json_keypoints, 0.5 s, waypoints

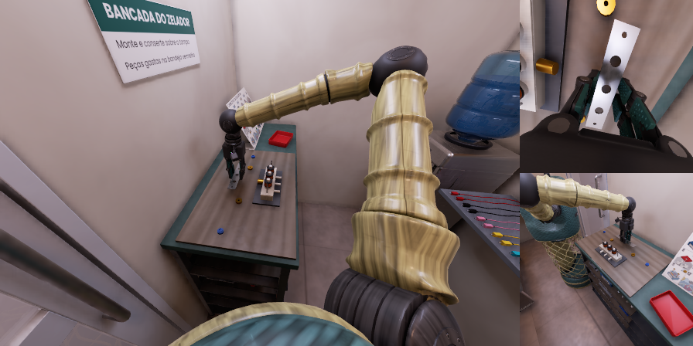R 678 -303 75, -1 0 -100, 68 73 0, 34. Head -34 38. Camera 122 -50 544, 65 -44 -62, -56 -83 0
{"arm": {"points": [678.8, -303.4, 195.3, 659.7, -322.8, 75.4, 696.5, -283.6, 75.3]}, "head": [-0.595, 0.662]}

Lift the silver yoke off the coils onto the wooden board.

{"arm": {"points": [695.0, -285.1, 153.3, 678.9, -302.0, 33.2, 711.7, -267.1, 33.5]}, "head": [-0.594, 0.662]}
